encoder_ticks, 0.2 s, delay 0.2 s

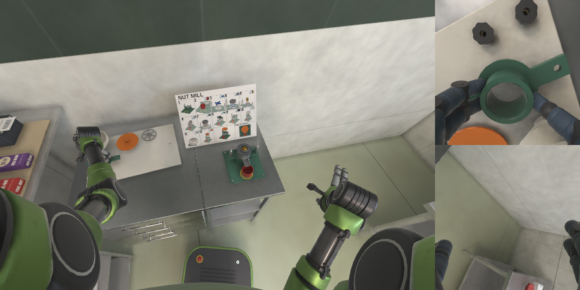R joints 29 -21 141 0 -108 0, 388 -390 247, 69 -38 -62, 55 -30 78, 126, tips 0 -75 146, 12 74 147, -12 74 147. L joints 38 29 56 -31 -57 -128, 535 630 69, 0 0 -100, 18 98 0, 48, tips 0 33 145, 12 -32 146, -12 -31 146. Torso joints 825. Base. Camera 103 6 918, 54 4 -84, 7 -100 0
2381,1814,3648,2049,814,2043,126,0,-75,146,12,74,147,-12,74,147,2475,2381,2686,1698,1396,597,48,0,33,145,12,-32,146,-12,-31,146,825,0,0,2048

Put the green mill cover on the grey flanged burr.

2382,1815,3647,2049,814,2042,126,0,-75,146,12,74,147,-12,74,147,2419,2376,2716,1631,1255,778,33,0,17,141,12,-18,143,-12,-19,143,825,0,0,2048
